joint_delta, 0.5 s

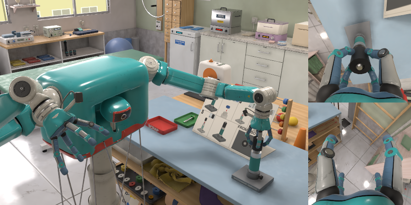R joints 8 81 37 143 -91 85 -27, 351 -354 446, 74 20 -64, -2 -95 -31, 126, tips 0 -73 123, 72 0 123, 0 72 123, -72 0 123. L joints 53 49 -31 71 -117 103 133, 545 394 192, 0 0 -100, -39 92 0, 35, tips 0 25 123, 24 0 123, 0 -24 123, -25 0 123. Torso joints 553. Base. Camera 906 -789 869, -56 73 -39, 79 61 0

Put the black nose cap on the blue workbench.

Rm500500500 L502501501501501502500485t500484493i479501490m500521490r522501489 B500500500
